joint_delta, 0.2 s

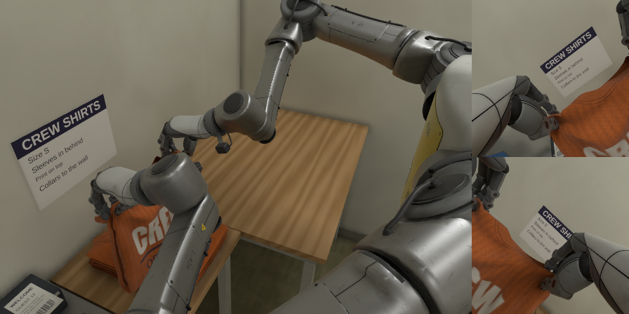R joints 95 40 -109 119 19 -72 114, 655 12 357, 39 0 -92, 90 22 38, 7, tips 16 38 135, 26 61 137, 5 60 137, -12 55 131. L joints 49 62 -63 128 10 -74 84, 656 215 357, 40 0 -92, -92 0 -40, 0, tips 17 -43 134, 26 -59 137, 3 -56 136, -11 -51 131. Torso joints 855. Base. Camera 191 588 854, 37 -74 -56, -90 -45 0

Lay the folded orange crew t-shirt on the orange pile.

R500499500499500501499493t507546475i494473487m501483491r500495498 L499501500500500501500500t506460477i492529486m502514492r500499501 B500500500
